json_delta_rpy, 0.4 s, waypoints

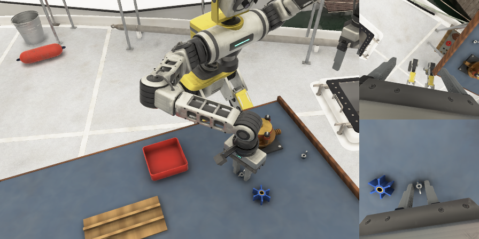R 494 -329 857, 0 0 -100, -98 -18 0, 28. L 459 131 1041, 0 0 -100, 0 -100 0, 110. Base. Camera 857 -721 1642, -61 34 -72, 55 83 -8

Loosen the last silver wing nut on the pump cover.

{"right": {"position": {"x": 0.4, "y": 0.9, "z": 45.9}, "rotation": {"roll": 0.0, "pitch": 0.0, "yaw": -10.3}}, "left": {"position": {"x": -0.1, "y": 0.1, "z": 0.1}}, "base": {"forward": -0.1, "left": 0.0, "turn_left": 0.0}}
